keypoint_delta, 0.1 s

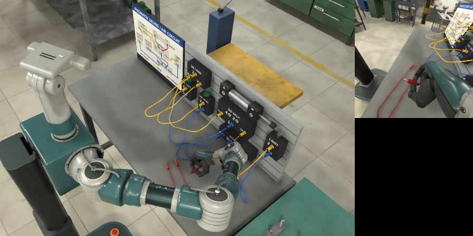R 72 1142 739, -36 91 -23, -52 1 85, 0, tips 18 36 106, 19 56 107, 7 45 62, -10 43 55, -22 42 50. Base. Camera 1277, 0 74 67, 100 0 0

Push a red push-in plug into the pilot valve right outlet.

R483454517490499510495498502t502514493i503487491m500500501r500500500l501500500 B500500500
